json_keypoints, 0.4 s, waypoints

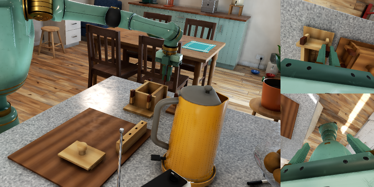R 345 -44 447, 0 0 -100, 0 -100 0, 110. L 171 780 112, -1 0 -100, 64 77 -1, 11. Base. Camera 1275 375 568, -88 23 -42, 22 97 8
{"right": {"points": [346.0, -44.1, 567.4, 345.4, 20.9, 447.4, 345.5, -109.1, 447.5]}, "left": {"points": [173.1, 779.8, 232.4, 181.4, 791.9, 112.3, 161.4, 768.1, 112.5]}, "base": [0.0, 0.0, 0.000]}

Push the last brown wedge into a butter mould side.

{"right": {"points": [346.1, -44.1, 567.4, 345.5, 20.9, 447.4, 345.6, -109.1, 447.4]}, "left": {"points": [173.0, 778.3, 206.8, 178.0, 786.9, 86.7, 165.1, 771.6, 86.8]}, "base": [0.0, 0.1, 0.000]}
